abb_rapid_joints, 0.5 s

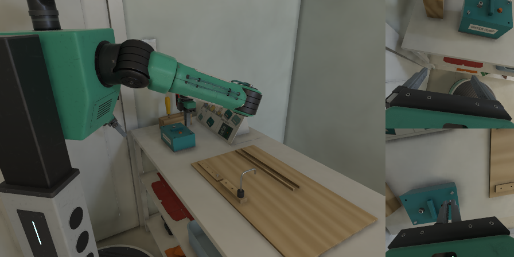R joints 47 56 -60 113 -113 93 -78, 500 -300 130, -2 0 -100, -78 -62 1, 8. L joints 14 23 -43 124 27 -84 3, 450 35 96, 33 -41 -85, -78 -63 0, 110. Torso joints 709. Base. Camera -644 -571 610, 90 19 -40, 20 -98 -3
T_ROB_R: MoveAbsJ [46.8,56.0,-59.6,113.2,-112.9,92.7,-78.0], vmax, fine, tool0;
T_ROB_R: g_MoveTo 7.8;
T_ROB_L: MoveAbsJ [13.9,23.0,-42.7,124.1,27.1,-84.1,3.0], vmax, fine, tool0;
T_ROB_L: g_MoveTo 110.0;
Set_torso [708.5];
Set_base [0.0,0.0,0.0];

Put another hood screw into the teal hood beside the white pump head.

T_ROB_R: MoveAbsJ [55.8,38.6,-62.2,93.3,-115.7,95.9,-81.8], vmax, fine, tool0;
T_ROB_R: g_MoveTo 0.0;
T_ROB_L: MoveAbsJ [13.8,22.9,-42.8,124.3,27.0,-84.1,3.1], vmax, fine, tool0;
